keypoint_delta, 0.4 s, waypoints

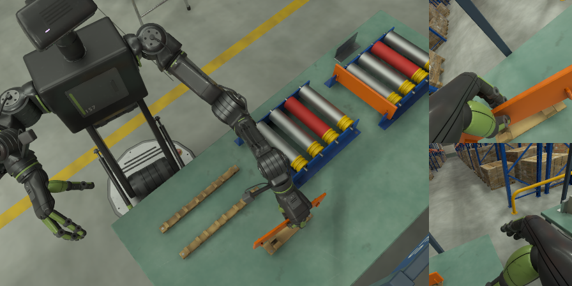R -373 817 274, 74 67 -5, 0 -9 -100, 96, tips 15 -12 123, 21 106 124, 4 106 125, -13 107 122, -28 104 102. L 121 1128 324, 0 100 -1, -62 1 78, 3, tips 15 -36 125, 24 -54 126, 6 -56 126, -10 -40 59, -21 -40 54. Base. Camera 1240, -8 88 46, 100 9 0

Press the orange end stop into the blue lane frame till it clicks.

R500500501 L486450567510500501489500501t501487496i498508497m499506496r500498497l500498497 B500500500
